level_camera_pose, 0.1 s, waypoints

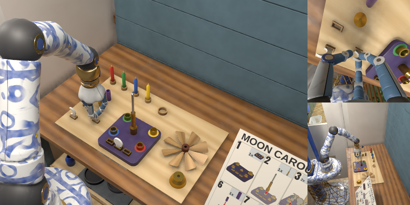R -187 863 772, 0 100 0, 82 0 -58, 13, tips 0 -25 147, 7 4 146, -9 5 147. Camera 921, 2 72 69, 100 -3 0
R453716443500600500582500442013t500500500i500500500m500500500

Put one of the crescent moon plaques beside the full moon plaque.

R454710442500600500582500442016i481499490m519498490
